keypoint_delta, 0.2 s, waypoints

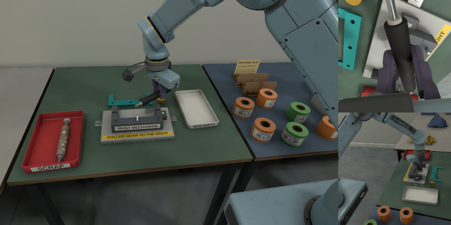R -11 401 583, 5 100 4, 68 0 -73, 20. Camera 510, 4 64 77, 100 -7 0

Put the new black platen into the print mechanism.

R470501492521500495492500498
